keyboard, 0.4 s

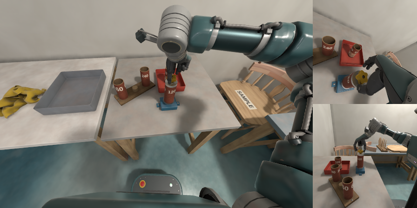R 70 285 374, 0 100 -1, 42 1 91, 58, tips 15 10 124, 23 83 125, 6 83 125, -10 41 66, -22 40 59. Base. Camera 488, 0 79 61, 100 0 0

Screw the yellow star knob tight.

> a1 w41 x1 thumb 1 1 1 B 0 0 0.1
